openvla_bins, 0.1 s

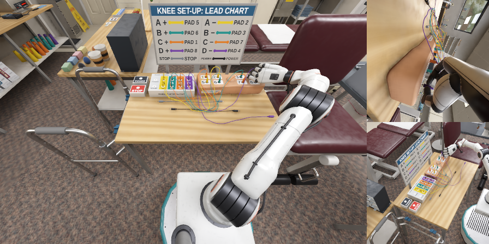R 468 -322 878, -14 -53 84, -99 8 -12, 0, tips 24 52 155, 26 81 157, 9 64 89, -15 62 79, -31 60 72. Base. Head 0 54. Camera 625, 0 -58 -81

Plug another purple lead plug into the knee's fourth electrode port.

128 128 128 128 128 128 9 128 126 128 128 130 128 128 127 133 128 125 131 128 126 131 128 128 128 128 128
